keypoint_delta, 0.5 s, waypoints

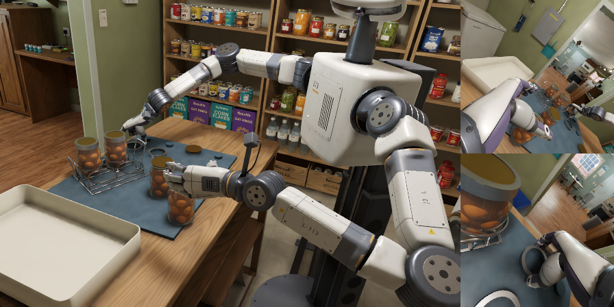R -340 593 1187, -2 100 0, -99 -2 10, 66, tips 15 7 125, 23 88 126, 6 88 125, -9 41 60, -21 40 54. L -63 396 703, -32 26 91, 94 0 34, 95, tips 15 9 124, 21 -101 126, 4 -102 126, -13 -103 122, -28 -102 104. Base. Camera 623, 4 45 89, 100 -8 0

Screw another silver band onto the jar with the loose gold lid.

R507428492482501512510500485t501521498i499490500m500488499r499500497l500501498 L499501500498498498506498502t500500500i500499500m500500500r500500500l499499500 B500500500
